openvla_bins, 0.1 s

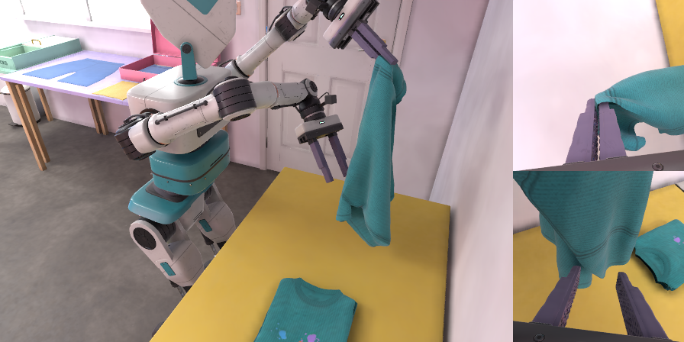R 227 11 1035, 35 93 -12, -87 27 -41, 50. L 292 -241 813, 52 79 -33, -48 59 65, 4. Base. Camera 811, -1 -84 -54

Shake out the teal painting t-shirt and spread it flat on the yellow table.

128 128 128 128 128 128 100 128 128 128 128 128 128 13 128 128 128
